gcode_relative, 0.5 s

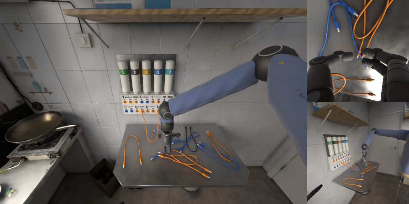R 675 -12 94, 18 -3 -98, -98 -9 -18, 21, tips 0 -22 158, 15 21 160, -15 21 160. Base. Head 7 31. Camera 147 8 778, 85 11 -52, 13 -99 0

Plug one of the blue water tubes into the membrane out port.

G91 G1 X8.5 Y-1.1 Z-14.8 A0.8 B2.5 C-41.0 S20.8
